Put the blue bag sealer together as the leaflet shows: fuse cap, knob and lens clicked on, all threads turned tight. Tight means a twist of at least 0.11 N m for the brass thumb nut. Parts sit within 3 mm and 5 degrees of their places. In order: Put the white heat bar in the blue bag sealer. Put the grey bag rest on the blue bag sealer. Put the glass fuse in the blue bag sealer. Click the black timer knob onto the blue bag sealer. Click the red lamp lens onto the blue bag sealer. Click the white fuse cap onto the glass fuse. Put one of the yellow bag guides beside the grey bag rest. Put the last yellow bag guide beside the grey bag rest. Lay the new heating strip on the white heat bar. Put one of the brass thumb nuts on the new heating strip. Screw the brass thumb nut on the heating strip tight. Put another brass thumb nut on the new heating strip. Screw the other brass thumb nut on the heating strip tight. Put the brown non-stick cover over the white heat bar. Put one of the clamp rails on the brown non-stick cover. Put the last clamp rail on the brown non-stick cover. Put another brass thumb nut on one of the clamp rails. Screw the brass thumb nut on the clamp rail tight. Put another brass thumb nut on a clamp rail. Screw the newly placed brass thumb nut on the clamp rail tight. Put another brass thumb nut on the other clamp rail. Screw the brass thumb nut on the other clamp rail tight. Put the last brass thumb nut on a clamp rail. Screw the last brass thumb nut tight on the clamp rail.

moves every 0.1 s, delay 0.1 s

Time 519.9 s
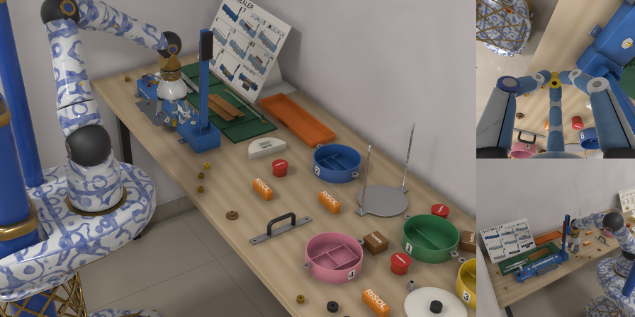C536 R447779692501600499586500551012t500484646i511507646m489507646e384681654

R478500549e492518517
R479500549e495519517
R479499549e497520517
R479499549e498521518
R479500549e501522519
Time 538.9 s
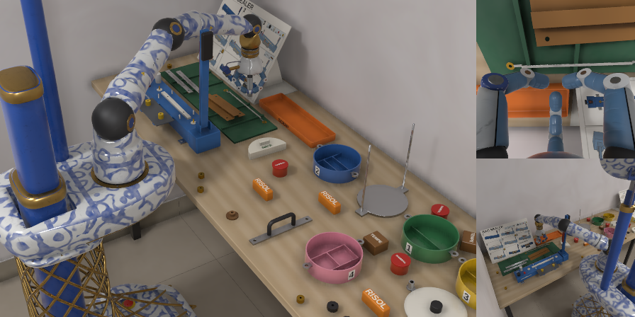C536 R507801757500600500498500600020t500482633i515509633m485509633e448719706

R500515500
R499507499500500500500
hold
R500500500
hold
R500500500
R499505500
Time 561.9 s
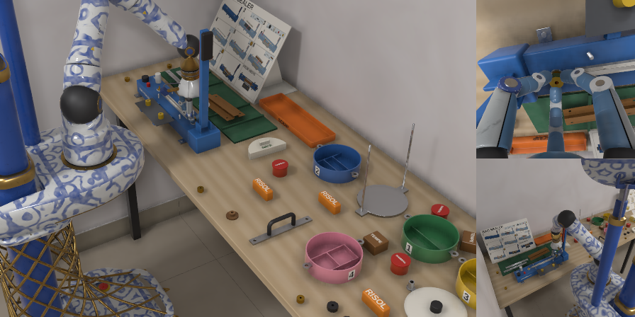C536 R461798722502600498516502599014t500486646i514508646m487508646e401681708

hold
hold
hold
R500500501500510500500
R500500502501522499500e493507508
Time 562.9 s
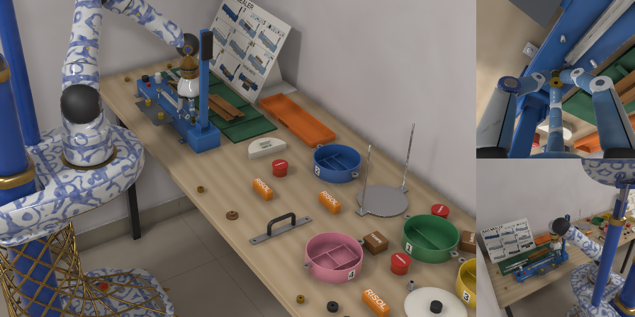C536 R461798722503600495591500542014t500485646i513507645m487508646e393689716

R501499501502556497500
R501499501502556497500e488518513
R501499501502556497500
R501499501502556497500i490495495m510494495e490519512
R501499500502557497500
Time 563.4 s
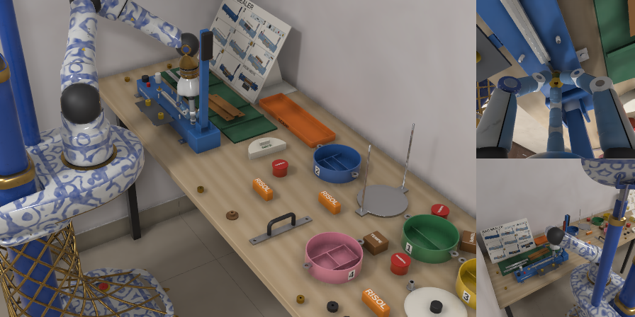C536 R461798722503600495580495440014t500486646i513508645m486508646e386699723

R501499500502557497500e491519510
R501499500502556497500
R500499500502556497500e493518508
R500499500502556497500
R500499500502556497500e495516506
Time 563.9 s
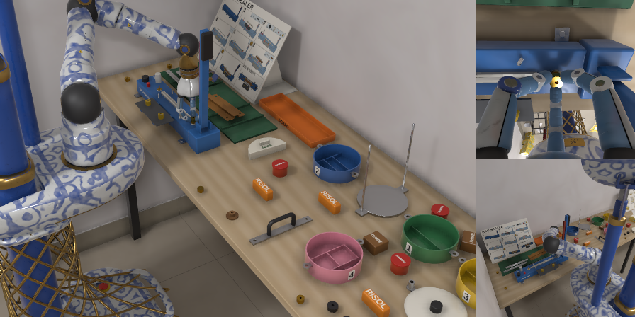C536 R461798722503600496483496402014t500486646i514508646m487508646e382709728

R500499500502552498500
R500499500501532499500e498510504
hold
R500499500500502500500
hold
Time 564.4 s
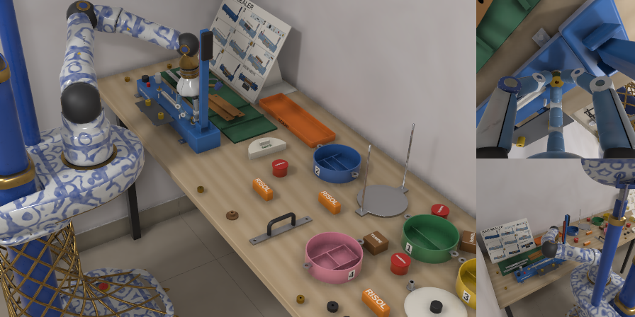C536 R461798722503600495437498422014t500486646i514508646m487508646e381714730

hold
R499499499500499500500t501505498i491496496m506496497
R499500499500497500500t500502499i497498499m502499499
R499500499500488500500t500499500i500501500m500501500
R499500499499477501500i501501500m499501500
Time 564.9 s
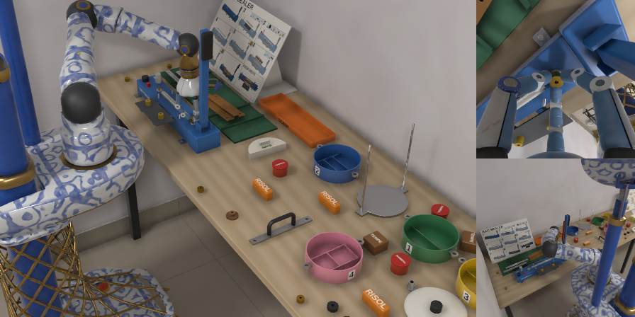C536 R461798722503600496444498417016t500485646i515508647m487508646e381712729

R499500499498462502500t500499500i502501500m498502500e502491496
R500500499498450502500t500498500
R500499500499446502500i502501499e505485494
R500499500499445503500t500499499
R500500500498445503500t500499499i500501500m499500500
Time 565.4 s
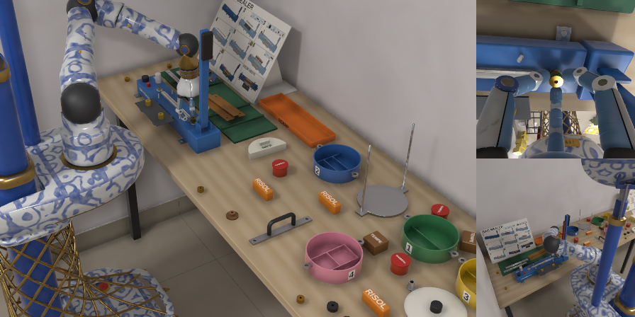C536 R461798722503600496531495405021t500482646i517510646m485510646e384705726

R501500500498445502500t500499500i500500501m499500500e507484491
R500499500498444502500t500499501
R500499500498445503500m499500500e509483490
R500500500498445503500t500499500
R500500500498445503500e510484489
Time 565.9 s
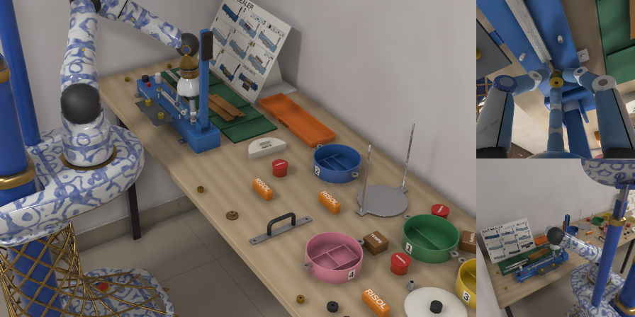C536 R461798722502600495598497482023t500481647i517510647m483510646e389695721

R500499500498445503500
R501500500499445503500e512484488
R501500500499445503500
R500499499498445502500
R500499499498445502500e512486486
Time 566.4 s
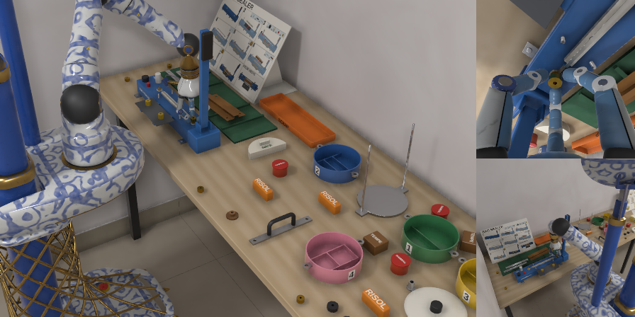C536 R461798722503600495563502578023t500480646i517510647m483510646e396686713

R500500500498445503500
R500500501498445503500e513489487
R500499500498445503500
R500499500498445503500e513490486
R500500500499445503500
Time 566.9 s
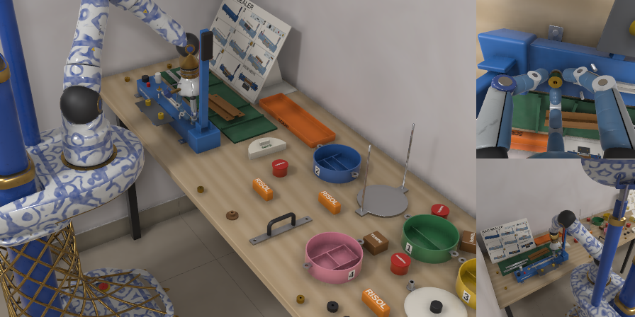C536 R461798722503600495462506592023t500480646i517510647m483510646e403680705

R500500500499445503500e513492487
R500499500499449502500
R500500500499469501500
R500500499499490500500
hold
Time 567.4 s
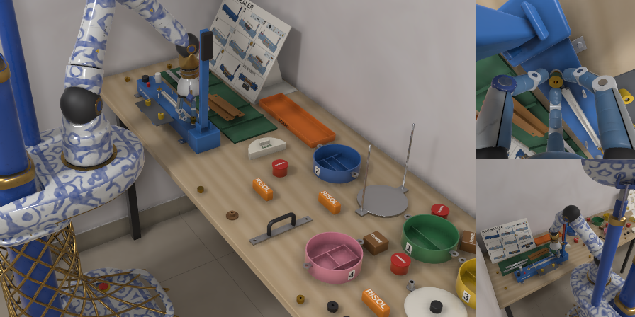C536 R461798722503600495411505545023t500480646i517510647m483510646e408677700

hold
Rt500502501i497498500m502499501
R500500500500503500500t500504501i495497500m503498501
R499500501501512500500t500505500m504498500
R500499500501523499500t500506500i495497500m505497500
R500500500501538498500t500502499i499500499m505497499e489505510
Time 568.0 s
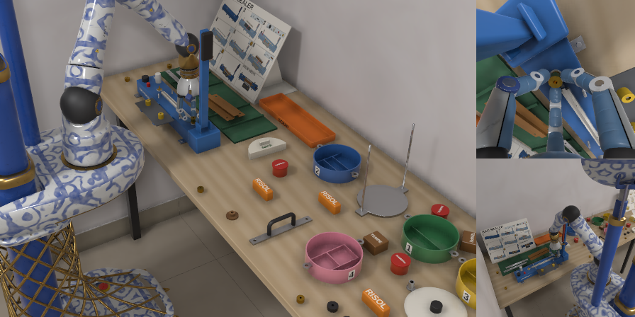C536 R461798723503600495418505557017t500483647i514508647m486508647e407677701

R499500500502550497500t500504498i495498497m504498498
R499500500502554497500t500507496i491495495m507495495e485509514
R500500499502555497500t500511494i487493493m511494493
R499500500502555497500t500510495e485511515
R499499500502555497500m512494494
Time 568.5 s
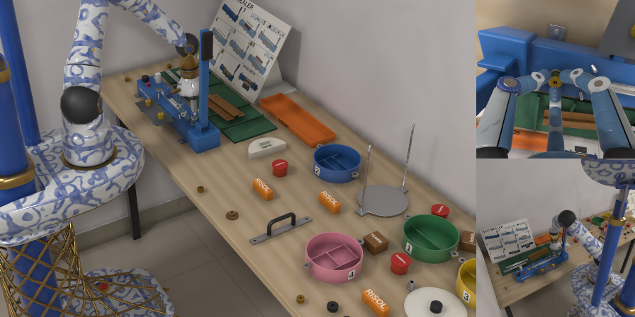C536 R461798722504600495501505600014t500485647i513507647m487507647e399682709

R499499500502555497500e485513515
R499500500502555497500t500509496i489493494
R499500500502555497500e486516515
R500499500502555497500
R500499500502555497500e487518514
